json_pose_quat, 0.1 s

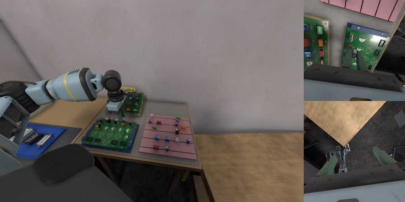R 341 -363 218, 0 0 -100, 0 -100 0, 110. L 434 383 89, 0 0 -100, -91 -41 0, 14. Base. Head 32 36. Camera 196 46 472, 68 43 -59, 53 -85 0
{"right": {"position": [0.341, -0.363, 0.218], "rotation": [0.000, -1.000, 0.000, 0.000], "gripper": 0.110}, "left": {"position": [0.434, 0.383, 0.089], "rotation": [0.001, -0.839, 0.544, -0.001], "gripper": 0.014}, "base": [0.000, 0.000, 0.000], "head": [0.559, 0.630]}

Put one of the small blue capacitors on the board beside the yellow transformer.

{"left": {"position": [0.402, 0.425, 0.089], "rotation": [0.001, -0.839, 0.544, 0.001], "gripper": 0.008}, "head": [0.557, 0.630]}
